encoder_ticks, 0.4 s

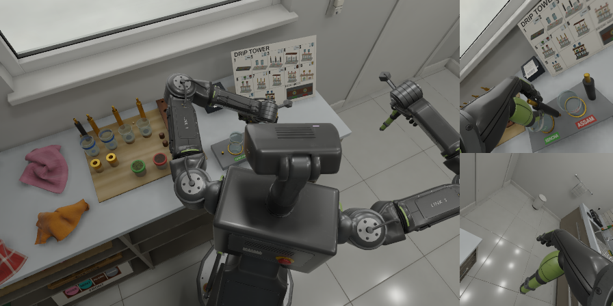R joints 113 61 -98 106 -113 103 -88, 489 -373 1134, -1 1 -100, 58 -82 -1, 96, tips 15 -12 123, 21 106 124, 4 106 125, -13 107 122, -28 104 102. L joints 100 28 -109 112 61 -95 125, 479 130 982, 1 1 -100, -77 -64 -1, 14, tips 14 -30 124, 24 -60 126, 6 -59 125, -10 -43 56, -22 -42 51. Torso joints 456. Base. Camera -262 68 1941, 51 10 -85, 23 -97 3
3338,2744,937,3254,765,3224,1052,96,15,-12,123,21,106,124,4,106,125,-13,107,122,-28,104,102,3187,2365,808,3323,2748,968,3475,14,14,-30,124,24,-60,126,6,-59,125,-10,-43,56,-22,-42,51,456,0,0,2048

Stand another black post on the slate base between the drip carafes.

3338,2744,937,3254,765,3224,1052,96,15,-12,123,21,106,124,4,106,125,-13,107,122,-28,104,102,3182,2369,804,3329,2737,971,3482,0,15,-47,120,22,-50,123,6,-52,122,-10,-43,56,-21,-42,51,456,0,0,2048
